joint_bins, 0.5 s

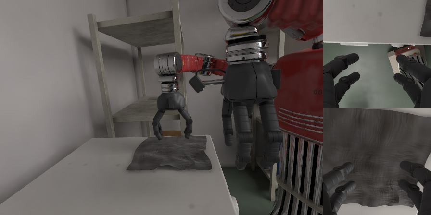R joints 114 7 -101 58 -74 90 65, 646 -31 914, 1 -1 -100, -96 28 -1, 76, tips 18 -46 146, 18 46 147, -18 46 147, -18 -46 147. L joints 114 41 -87 81 -81 104 -71, 598 266 983, 0 0 -100, -37 -93 0, 61, tips 18 39 147, 18 -38 147, -18 -38 147, -18 38 147. Torso joints 296. Camera 790 500 1130, -20 -96 -21, -97 22 -9

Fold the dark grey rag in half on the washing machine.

159 154 132 216 150 125 214 154 128 128 128 128 128 128 128 128 128 128 128 128 126 106 129 111 125 121 132 124 128 128 128 128 128 128 128 128 128 128 128 128 128
